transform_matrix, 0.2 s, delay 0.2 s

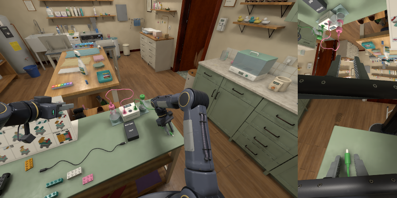R 451 -312 22, -57 -24 -79, -39 92 -1, 30. L 516 193 351, 71 -42 -56, 51 86 0, 31. Base. Camera 54 -27 691, 73 -24 -64, -32 -95 0
right matrix: -0.728 -0.387 -0.566 0.451 -0.302 0.922 -0.242 -0.312 0.616 -0.006 -0.788 0.022; gripper: 0.030
left matrix: -0.480 0.512 0.713 0.516 0.286 0.859 -0.424 0.193 -0.830 0.000 -0.558 0.351; gripper: 0.031
base: 0.000 0.000 0.000

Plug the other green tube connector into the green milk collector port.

right matrix: -0.729 -0.388 -0.565 0.451 -0.307 0.922 -0.236 -0.312 0.612 0.001 -0.791 0.017; gripper: 0.000
left matrix: -0.480 0.512 0.713 0.516 0.286 0.859 -0.424 0.192 -0.829 0.000 -0.559 0.351
